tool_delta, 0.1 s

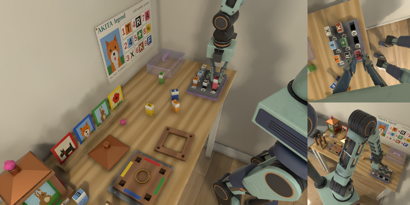R 244 543 737, 7 98 16, 88 1 -47, 19. Base. Camera 642, -4 68 74, 100 6 0

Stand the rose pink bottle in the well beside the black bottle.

R500501502500500500495 B500500500
